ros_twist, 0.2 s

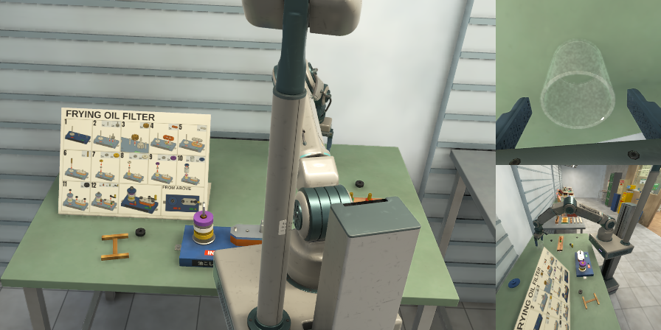R 702 -227 95, 17 -11 -98, 50 87 -1, 99. Base. Camera -828 419 1060, 81 -22 -54, -24 -97 4

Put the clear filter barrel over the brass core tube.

twist: {linear: {x: 0.000, y: 0.001, z: -0.058}, angular: {x: 0.00, y: 0.00, z: 0.00}}
gripper: {position: 0.099}
cmd_vel: {linear: {x: 0.000, y: 0.000}, angular: {z: 0.00}}
